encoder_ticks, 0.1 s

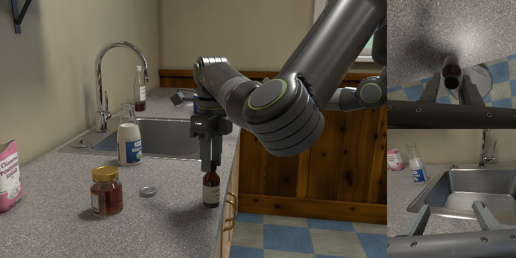R joints 32 -8 51 74 -47 -88, 660 64 107, 48 84 -25, 87 -50 0, 76. L joints -11 50 120 50 -99 -136, 323 420 106, 0 0 -100, 40 -92 0, 38. Torso joints 916. Camera -294 897 401, 79 -55 -26, -57 -82 0
2413,1962,2627,2886,1509,1049,76,1927,2617,3411,2618,920,495,38,916

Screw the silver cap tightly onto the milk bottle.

2413,1962,2626,2887,1510,1048,76,1933,2629,3413,2632,918,523,68,917
